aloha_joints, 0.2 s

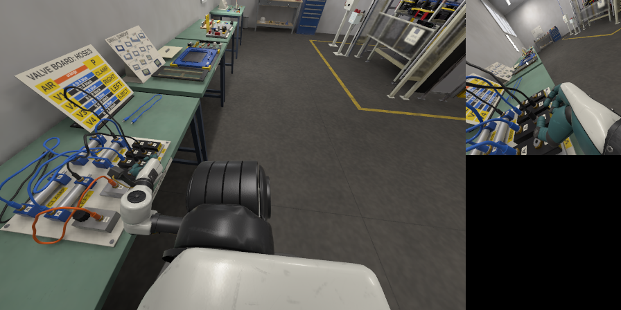R joints -8 8 116 -61 -80 147, 381 -424 88, 79 -49 -37, -53 -85 0, 12, tips 18 28 106, 17 66 108, 6 44 74, -10 40 66, -22 39 59. Torso joints 340. Base. Head -85 49. Camera 17 -81 577, 3 -65 -76, -100 -9 4
[-0.138, 0.135, 2.020, -1.067, -1.399, 2.560, 0.13, 0.018, 0.028, 0.106, 0.017, 0.066, 0.108, 0.006, 0.044, 0.074, -0.010, 0.040, 0.066, -0.022, 0.039, 0.059, 0.340, 0.000, 0.000, 0.000, -1.482, 0.853]

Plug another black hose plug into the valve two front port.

[-0.127, 0.141, 2.021, -1.050, -1.411, 2.542, 0.13, 0.018, 0.028, 0.106, 0.017, 0.067, 0.107, 0.007, 0.044, 0.074, -0.010, 0.040, 0.066, -0.021, 0.039, 0.059, 0.340, 0.000, 0.000, 0.000, -1.481, 0.853]
